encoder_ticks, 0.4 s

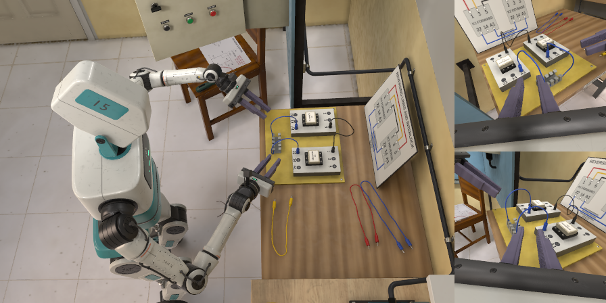R joints 32 21 -53 95 -143 27 1, 563 80 103, 59 74 -32, 78 -63 -1, 28. L joints 10 52 -9 102 -102 47 -29, 571 291 124, 68 -50 -53, -59 -81 0, 28. Torso joints 360. Base. Camera 424 -863 1708, -1 54 -84, 98 -14 -11
2407,2288,1444,3132,418,2354,2064,28,2164,2636,1949,3212,887,2585,1721,28,360,0,0,2048

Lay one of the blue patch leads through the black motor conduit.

2371,2219,1456,3125,336,2379,2081,28,2142,2612,1926,3286,745,2566,1866,28,360,0,0,2048
